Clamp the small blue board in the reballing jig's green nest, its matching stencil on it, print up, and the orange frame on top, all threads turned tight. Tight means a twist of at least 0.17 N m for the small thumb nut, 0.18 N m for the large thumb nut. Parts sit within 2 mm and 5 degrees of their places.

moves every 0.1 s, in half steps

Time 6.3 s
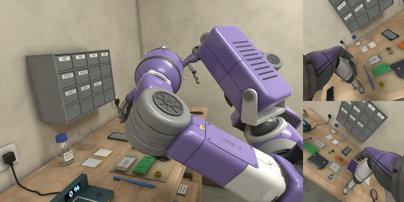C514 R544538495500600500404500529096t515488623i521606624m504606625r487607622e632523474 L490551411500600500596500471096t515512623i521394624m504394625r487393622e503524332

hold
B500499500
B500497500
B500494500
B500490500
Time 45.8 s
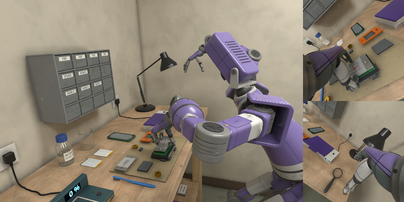C514 R575538595500600500404500530096t515488623i521606624m504606625r487607622e663523573 L509603459505600495592494462030t515485610i516423611m506456564r490458558e539559377

L496508500495500490500
L498506500i500501499
L502504500
L504504498
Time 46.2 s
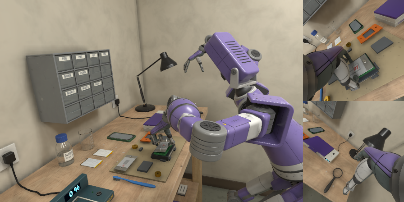C514 R576538595500600500404500530096t515488623i521606624m504606625r487607622e663523573 L509604459511599492592487462031t515485610i516423611m506456564r490458558e538559378

L504504498502500500500t500497499
L504502498502500504500
L504504498505500510500
L502504498507500514500
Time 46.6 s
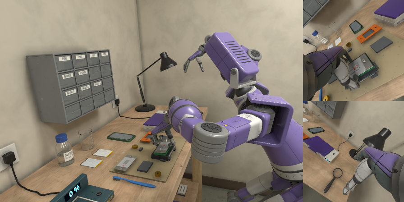C514 R575538595500600500404500530096t515488623i521606624m504606625r487607622e663523573 L509605458507600494592491462030t515484610i516422611m506456564r490458558e539560377

L500502500507500516500e511500487
L500502500505500514500
hold
hold
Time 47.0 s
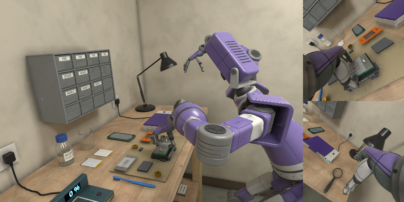C514 R576538595500600500404500530096t515488623i521606624m504606625r487607622e663523573 L509606459498600497592500461030t515484610i516422611m506456564r490458558e541560375

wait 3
Lt500498500i500502500m500500501
L500502500t500501503i500499503m500501504r500501503
Lt500504504i499495505m500500506r500501505
Lt499506504i499493505m500500506r500501506
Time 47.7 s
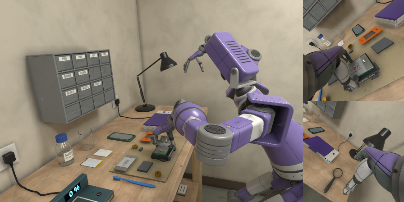C514 R576538595500600500404500530096t515488623i521606624m504606625r487607622e663523573 L509606459499600497592500461032t515486612i515420614m506456568r490459560e541561375

Lt499505504m500500506r500501506
Lt500503502
hold
hold
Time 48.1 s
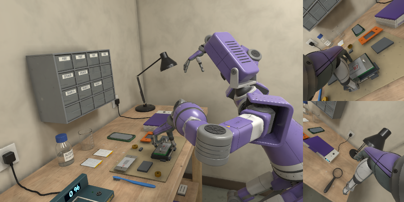C514 R575538595500600500404500530096t515488623i521606624m504606625r487607622e663523573 L509606459499600497592500461040t515491616i515415617m506456574r490460566e541561375

L500496500t500501502i500498503
L500492500t500502503i500498504
L500488500t500502504i500498504
L500482500
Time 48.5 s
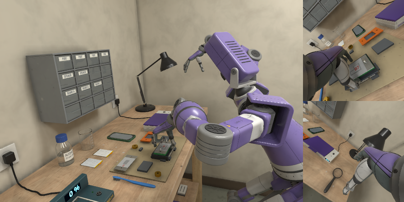C514 R575538595500600500404500530096t515488623i521606624m504606625r487607622e663523573 L509604459499600497592500461043t515493618i515413620m506456574r490460566e541560375

L500462500502500500500t500501502
L498446500504500498500
L498444500
L500456500502500498500
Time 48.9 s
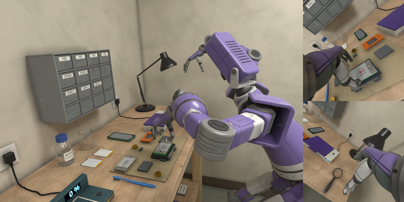C514 R576538595500600500404500530096t515488623i521606624m504606625r487607622e663523573 L509594459500600499592500461044t515493620i515412621m506456574r490460566e541557375

L500474500
hold
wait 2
Lt500501500i501499500m500500501
Lt501505502i502495503m499499512
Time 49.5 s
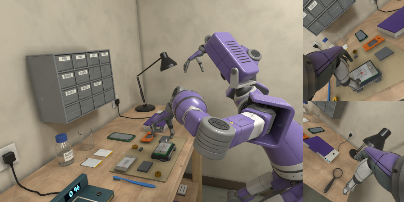C514 R575538595500600500404500530096t515488623i521606624m504606625r487607622e663523573 L509591459500600500592500461045t515494621i515412622m506456575r490460566e541556375

Lt502511504i505488504m498486535
Lt501514503i507485502m499463546
Lt501512501i506492501m501443536
Lt499508499i504495500m502458517
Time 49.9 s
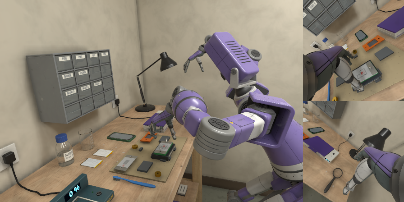C514 R575538595500600500404500530096t515488623i521606624m504606625r487607622e663523573 L509592459500600500592500461084t516508624i522397625m505422623r490460566e541556375

Li502497500m502474502
Lm500488499
Lm500493499
L495500512t499494501i500505501m500507499
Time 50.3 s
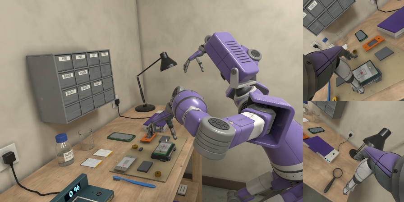C514 R575538595500600500404500530096t515488623i521606624m504606625r487607622e663523573 L509591459500600500592500461096t515512623i524394624m506394625r490460566e541556375

L486500533t499489501i500511501m500511500
L476500558t500487501i500515501m500512500e462488553
L467500578t500492500i500506500m500501500e455480569
L464500589t500494501i500501501m500504500r500500499
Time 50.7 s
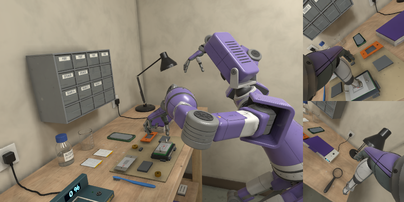C514 R575538595500600500404500530096t515488623i521606624m504606625r487607622e663523573 L503591472501600499592499461077t515498624i524408625m506405625r490460566e534553385

L462500593t500498500i500502500r501500500
L462500593t500497500i500504500m500505500r501500500
L462502593i500502499m500504500r500500501
L466514585t500499500i500499500m500501500r499500500
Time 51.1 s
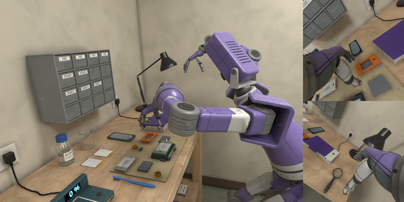C514 R575538595500600500404500530096t515488623i521606624m504606625r487607622e663523573 L495592492501600499592499461070t515495625i524410625m506411625r490460566e526552405

L471536570t500494500i500502500m500503500r499500498
L479548548t500499500i500502500m500501500r500500499e489518543
L490546523t500495500i500504500m500503500r500500498e495516516
L498530504t500502500i500501500m500499500r500500501
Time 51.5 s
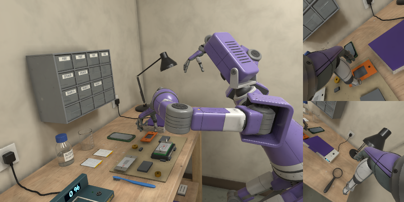C514 R575538595500600500404500530096t515488623i521606624m504606625r487607622e663523573 L492601501501600499592499461064t515492625i524413625m506413625r490460565e523555416

L500516498m500499500
Lt500503500i500499500m500499500
hold
hold
hold
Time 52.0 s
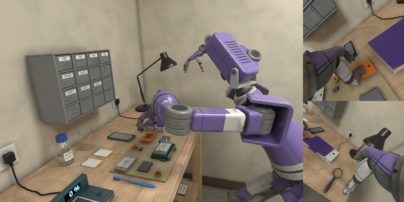C514 R575538595500600500404500530096t515488623i521606624m504606625r487607622e663523573 L492602500500600500592500461067t515494625i524412625m506412625r490460566e523556415

L502518500
L502534500502500500500
L502536500
L500528500
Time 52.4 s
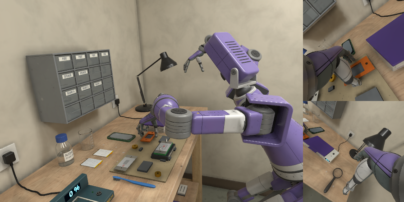C514 R575538595500600500404500530096t515488623i521606624m504606625r487607622e663523573 L492608500500600500592500461067t515494625i524412625m506412625r490460566e523559415

L500516500
L500506500
hold
Lt500496500i500505500m500506500
Lt500490500i500511500m500511500
